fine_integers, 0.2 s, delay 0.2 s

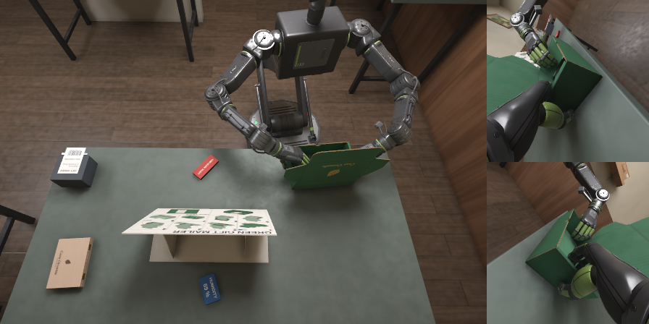R 569 -193 820, 34 18 -92, 3 98 20, 45, tips 15 20 124, 21 79 125, 4 79 125, -12 76 122, -28 78 109. L 613 43 799, 38 -18 -91, 16 98 -12, 6, tips 16 -44 122, 21 -65 125, 3 -64 126, -13 -68 121, -27 -67 109. Base. Camera 990 -486 1763, -45 9 -89, 18 98 1
56944,-19252,82035,945,27889,2770,4452,1473,1983,12422,2078,7946,12528,433,7922,12527,-1230,7637,12187,-2791,7786,10914,61253,4314,79860,1873,27232,-2164,583,1633,-4382,12225,2076,-6502,12462,345,-6428,12575,-1256,-6828,12114,-2716,-6745,10890,0,0,0

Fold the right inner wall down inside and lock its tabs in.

56823,-19732,81167,1096,28203,1951,3003,1603,2907,12277,2072,7135,12432,435,7337,12425,-1229,7099,12188,-2796,7297,10914,61270,4294,79804,1876,27235,-2191,0,1730,-4779,12154,2072,-6382,12476,377,-6201,12470,-1252,-6821,12117,-2720,-6739,10892,-3,-2,-3
